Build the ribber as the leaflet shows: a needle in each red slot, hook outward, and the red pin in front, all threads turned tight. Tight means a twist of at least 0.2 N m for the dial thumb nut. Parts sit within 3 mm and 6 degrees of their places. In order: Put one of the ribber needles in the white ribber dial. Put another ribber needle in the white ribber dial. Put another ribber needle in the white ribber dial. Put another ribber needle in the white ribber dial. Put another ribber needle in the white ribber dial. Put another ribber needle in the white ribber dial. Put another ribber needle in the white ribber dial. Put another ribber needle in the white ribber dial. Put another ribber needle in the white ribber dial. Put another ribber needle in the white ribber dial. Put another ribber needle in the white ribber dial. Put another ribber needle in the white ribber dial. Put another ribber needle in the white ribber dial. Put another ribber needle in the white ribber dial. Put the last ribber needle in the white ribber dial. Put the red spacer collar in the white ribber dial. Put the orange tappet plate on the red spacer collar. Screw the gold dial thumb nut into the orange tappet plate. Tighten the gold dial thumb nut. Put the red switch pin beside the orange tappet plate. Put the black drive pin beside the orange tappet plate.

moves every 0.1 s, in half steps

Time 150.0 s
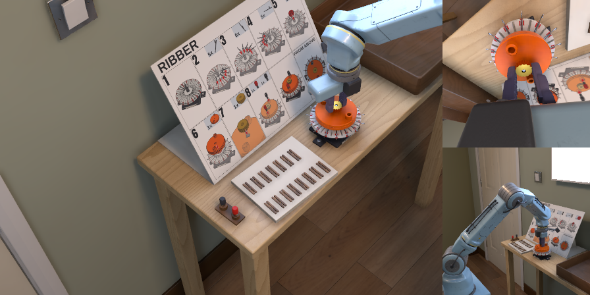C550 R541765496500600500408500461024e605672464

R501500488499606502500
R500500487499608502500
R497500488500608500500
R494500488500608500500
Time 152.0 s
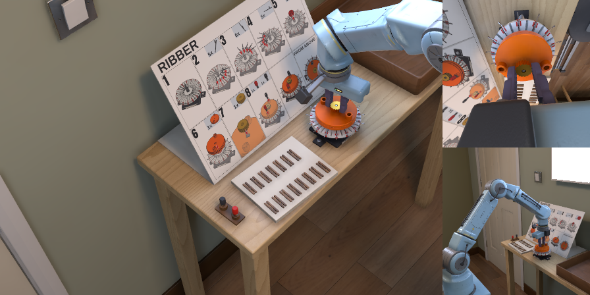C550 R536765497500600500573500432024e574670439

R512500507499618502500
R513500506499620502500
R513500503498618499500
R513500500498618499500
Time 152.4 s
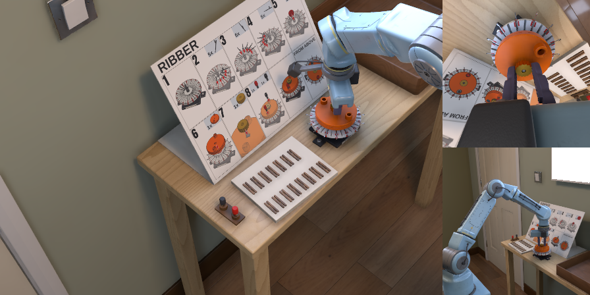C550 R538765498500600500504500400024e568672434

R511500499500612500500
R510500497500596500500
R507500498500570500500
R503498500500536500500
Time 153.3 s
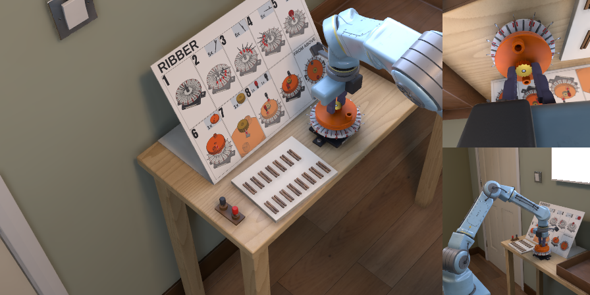C550 R541765497500600500426500433024e562675428

hold
R500500500
hold
R500498500
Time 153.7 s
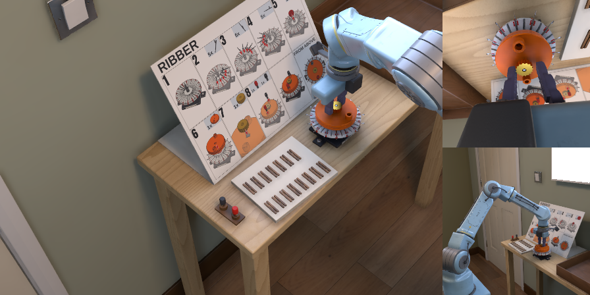C550 R541765498500600500426500432031e562675429

R503492502
R503488502500492500500
R500488503500470500500
R495492503500442500500
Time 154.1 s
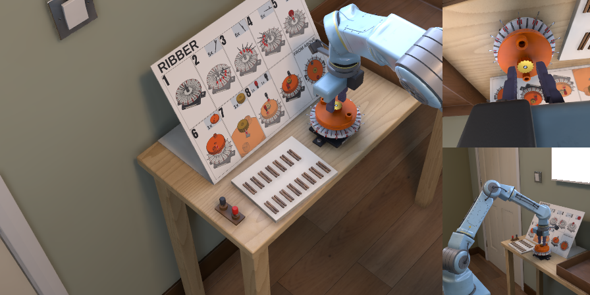C550 R541763498500600500433500425031e564673429

R491496505500412500500
R488498506500392500500
R486500502500382500500
R486500499502380501500
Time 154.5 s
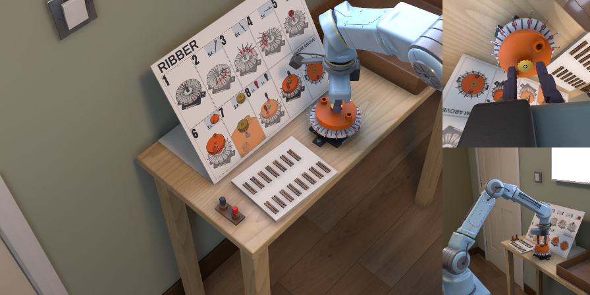C550 R539762499500600500503500400031e570671435

R487500494502382501500
R488500493501382498500
R489500489501382498500
R491500488501382498500
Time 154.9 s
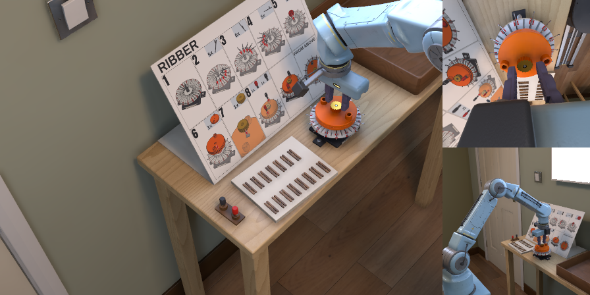C550 R536762497500600500580500440031e576669439

R496500486501382498500
R497500485500382500500
R501500486500382500500
R504502485501384498500
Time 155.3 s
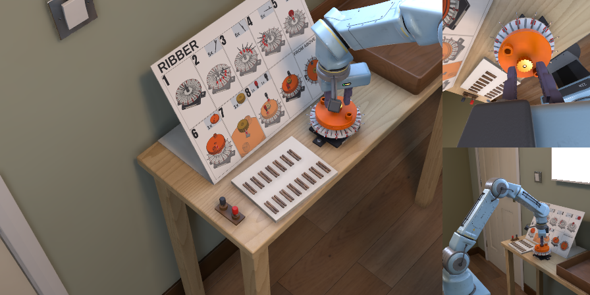C550 R535762494500600500597500524031e582667443

R507502485501384498500
R509500489501382498500
R512498494500384500500
R512500494500384500500
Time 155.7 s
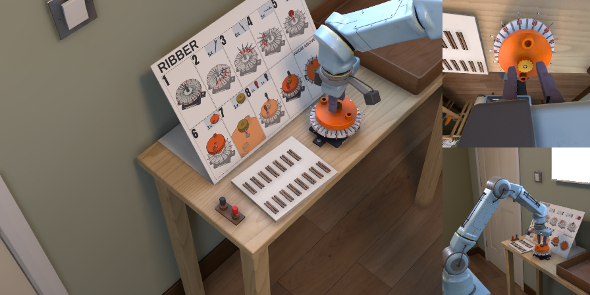C550 R537763492500600500553500585031e588666447

R515500497500386500500
R514500498501388498500
R513500503501388498500
R512500507500388500500
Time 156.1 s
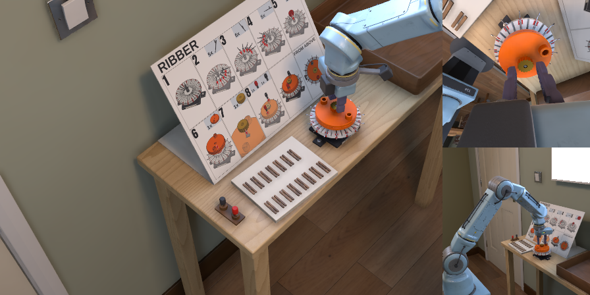C550 R540762491500600500461500592031e595665451

R511500509500390500500
R510500510500392500500e534512532
R506502512500392500500
R506502515500392500500
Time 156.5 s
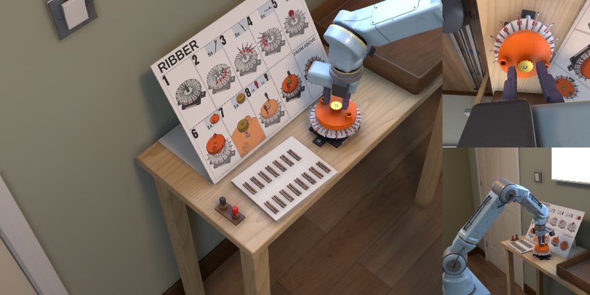C550 R542763494500600500406500534031e602668458

R500500513501392498500
R497500513501396498500
R497500513500400500500
R497504510498412499500
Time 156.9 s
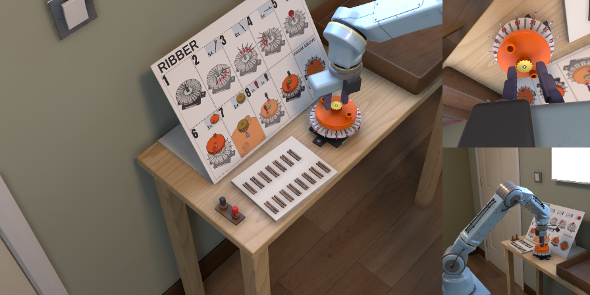C550 R542762496500600500409500458031e606671464

R495508506500434500500
R493514502500464500500
R496512499500490500469
R497508498
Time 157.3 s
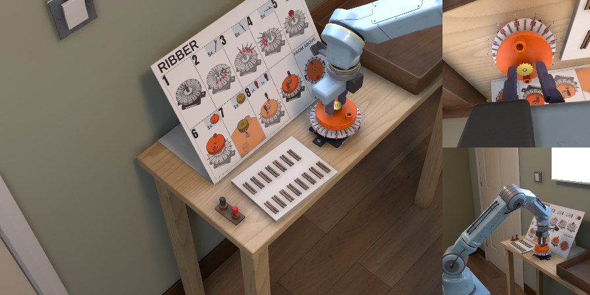C550 R541765497500600500427500432030e606674467

hold
hold
hold
hold
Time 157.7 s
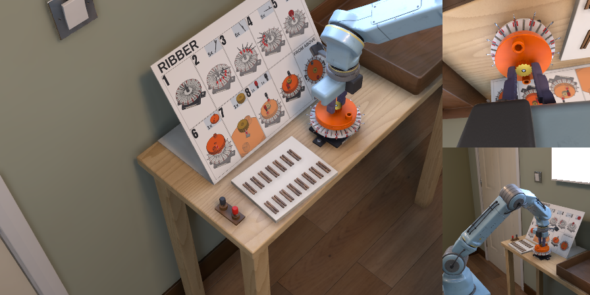C550 R541765497500600500427500432024e606674467

hold
hold
R502502497500524500500
R504502495500550500500
R505502491500576500500
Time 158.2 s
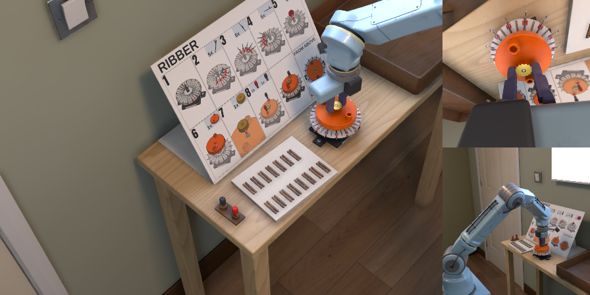C550 R541765496500600500412500452024e605673465

R503502490500596500500
R501502488499606502500
R500502487499608502500
R497502488499608502500
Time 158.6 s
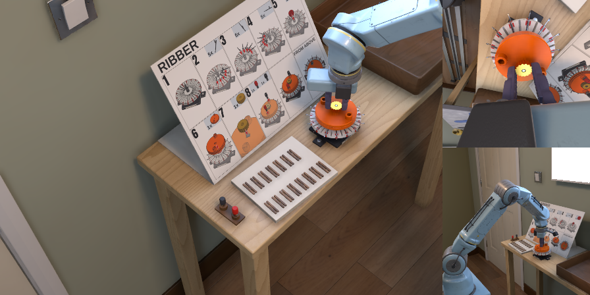C550 R541765494500600500404500528024e601669460

R494502488499606502500
R493502489499610502500
R490502490499610502500
R488502493500612500500
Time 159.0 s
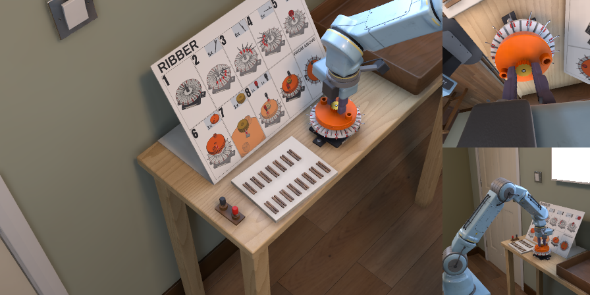C550 R540765492500600500455500589024e596667454

R488502496500612500500
R487502497499614502500
R487502500499614502500
R488502503499612502500
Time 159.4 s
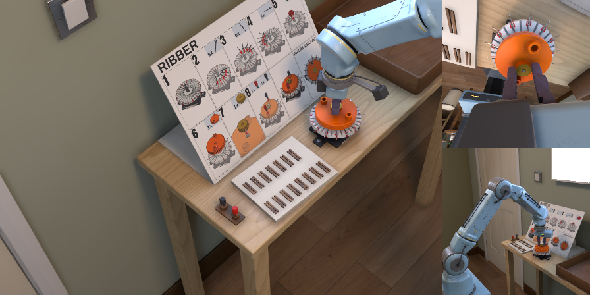C550 R538765492500600500537500593024e589667449

R489502504499612502500
R491502508499612502500
R493502509499612502500
R496502512499612502500
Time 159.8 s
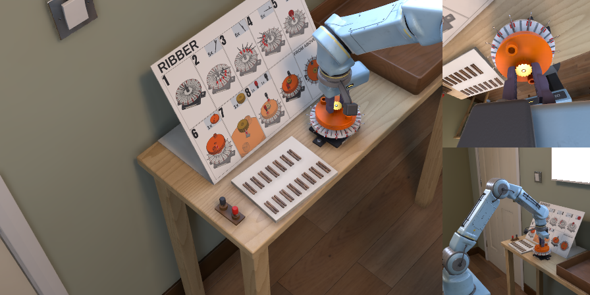C550 R536765494500600500594500534024e582667444

R499500512499612502500
R501500511499612502500
R503500512499614502500
R506500512499612502500
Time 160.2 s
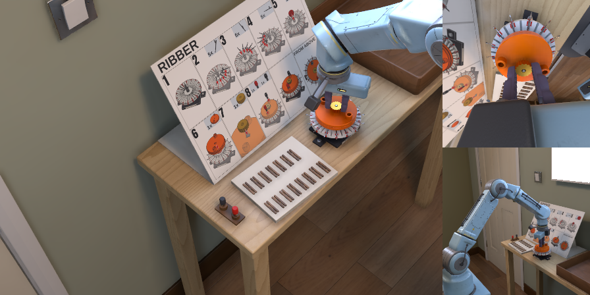C550 R536765496500600500588500453024e576669440

R507500511499614502500
R511500509499612502500
R512500507499612502500
R512500504499612502500
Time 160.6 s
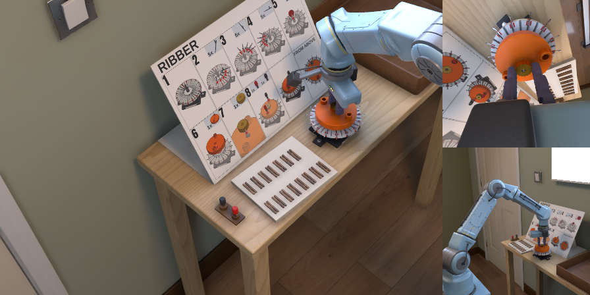C550 R538765498500600500533500406024e570671436

R513500503498610499500
R513500500498612499500e475510480
R511500499500612500500e475512477
R510500497500598500500e473514476
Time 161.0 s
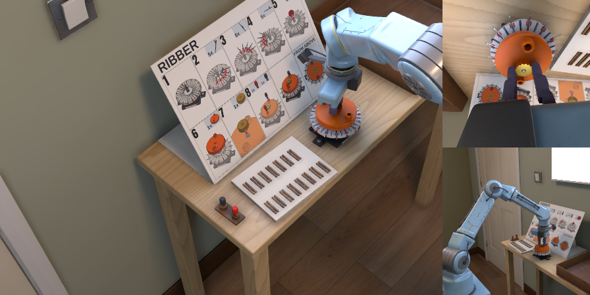C550 R540765498500600500445500417024e564674431

R507500498499580502500
R504500498500552500500
R503500500500522500500
hold
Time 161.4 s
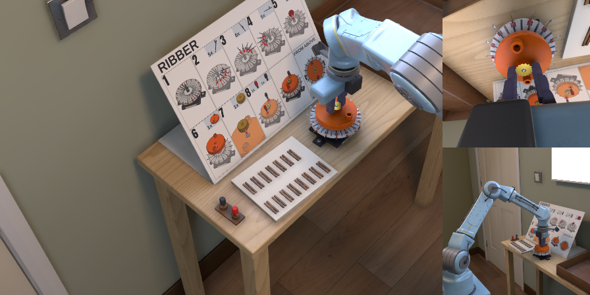C550 R541765497500600500423500436024e561675428

hold
R503500500500514500500
R501500498500528500500
R501500498500534500500
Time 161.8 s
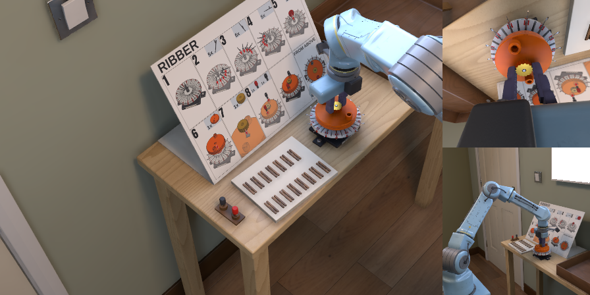C550 R541765497500600500415500447025e560676427

R501500498500534500500
R501500498500522500500
hold
hold
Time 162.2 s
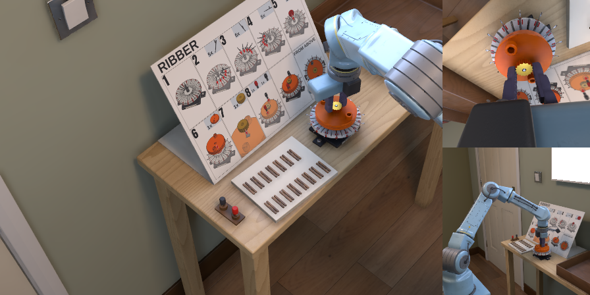C550 R541765497500600500410500457025e559677426

R500500500500502500510
R500500500500502500506
hold
R498500499
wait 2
